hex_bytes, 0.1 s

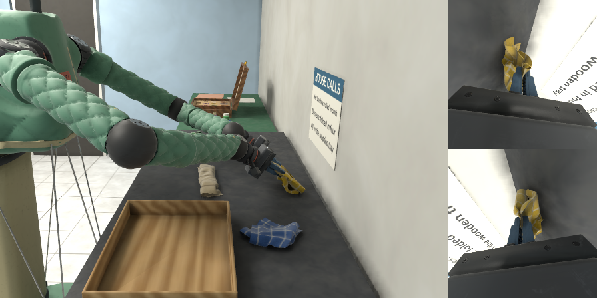R 215 505 1370, 81 52 25, -54 84 0, 4. L 215 505 1454, 82 52 -25, 54 -84 0, 4. Base. Camera 1431, 1 29 96, 100 -2 0

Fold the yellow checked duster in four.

7EE8AD7B4800800800FFF7EE7517BC800800800FB3800800800
